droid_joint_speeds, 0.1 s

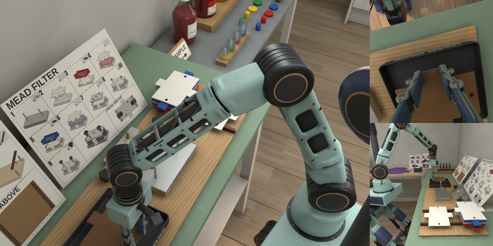R joints -31 22 19 104 -8 55 42, 354 337 881, 0 0 -100, -19 98 0, 35. Torso joints 239. Base. Camera -52 665 1824, 42 -54 -73, -79 -62 1

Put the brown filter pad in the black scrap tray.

[0.00, 0.02, -0.01, 0.01, -0.01, -0.03, 0.00, 1.00, 0.000, 0.000, 0.000, 0.00]
